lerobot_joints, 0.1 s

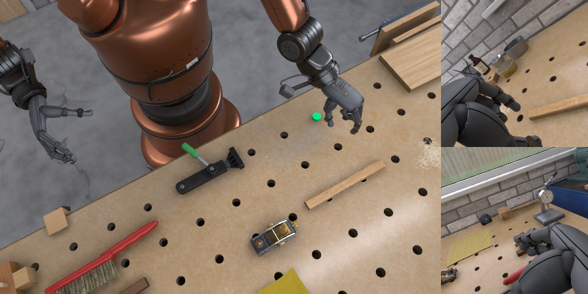R joints 42 11 4 143 -52 -50 76, 428 -270 222, 58 71 -39, 77 -64 -1, 81, tips 13 -10 103, 18 89 104, 3 90 105, -11 90 102. L joints -24 52 -40 97 26 -13 6, 642 232 121, 29 -5 -96, -84 -49 -23, 24, tips 13 -14 105, 13 -64 106, 5 -37 62, -8 -34 55. Torso joints 199. Camera 868 -122 826, -41 13 -90, 47 88 -9
{"right_j1.pos": 41.6, "right_j2.pos": 11.3, "right_j3.pos": 4.4, "right_j4.pos": 143.5, "right_j5.pos": -52.1, "right_j6.pos": -50.4, "right_j7.pos": 75.6, "right_grip.pos": 100, "right_thumb_x.pos": 12.5, "right_thumb_y.pos": -10.3, "right_thumb_z.pos": 103.3, "right_index_x.pos": 17.8, "right_index_y.pos": 89.0, "right_index_z.pos": 104.3, "right_middle_x.pos": 3.3, "right_middle_y.pos": 89.6, "right_middle_z.pos": 105.3, "right_ring_x.pos": -10.6, "right_ring_y.pos": 89.9, "right_ring_z.pos": 102.2, "left_j1.pos": -24.2, "left_j2.pos": 51.9, "left_j3.pos": -40.3, "left_j4.pos": 97.2, "left_j5.pos": 26.3, "left_j6.pos": -12.8, "left_j7.pos": 6.4, "left_grip.pos": 29, "left_thumb_x.pos": 12.9, "left_thumb_y.pos": -14.1, "left_thumb_z.pos": 104.6, "left_index_x.pos": 12.9, "left_index_y.pos": -64.1, "left_index_z.pos": 105.7, "left_middle_x.pos": 5.5, "left_middle_y.pos": -36.6, "left_middle_z.pos": 62.5, "left_ring_x.pos": -8.4, "left_ring_y.pos": -33.6, "left_ring_z.pos": 55.5, "t1.pos": 199.4}

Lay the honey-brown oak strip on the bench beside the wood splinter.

{"right_j1.pos": 41.6, "right_j2.pos": 11.3, "right_j3.pos": 4.4, "right_j4.pos": 143.4, "right_j5.pos": -52.0, "right_j6.pos": -50.4, "right_j7.pos": 75.6, "right_grip.pos": 100, "right_thumb_x.pos": 12.5, "right_thumb_y.pos": -10.3, "right_thumb_z.pos": 103.3, "right_index_x.pos": 17.8, "right_index_y.pos": 89.0, "right_index_z.pos": 104.3, "right_middle_x.pos": 3.3, "right_middle_y.pos": 89.6, "right_middle_z.pos": 105.3, "right_ring_x.pos": -10.6, "right_ring_y.pos": 89.9, "right_ring_z.pos": 102.2, "left_j1.pos": -26.7, "left_j2.pos": 59.0, "left_j3.pos": -46.0, "left_j4.pos": 89.0, "left_j5.pos": 27.0, "left_j6.pos": -5.1, "left_j7.pos": 3.1, "left_grip.pos": 30, "left_thumb_x.pos": 12.8, "left_thumb_y.pos": -13.3, "left_thumb_z.pos": 104.6, "left_index_x.pos": 12.8, "left_index_y.pos": -64.3, "left_index_z.pos": 105.7, "left_middle_x.pos": 5.5, "left_middle_y.pos": -36.6, "left_middle_z.pos": 61.8, "left_ring_x.pos": -7.7, "left_ring_y.pos": -33.6, "left_ring_z.pos": 55.6, "t1.pos": 199.4}
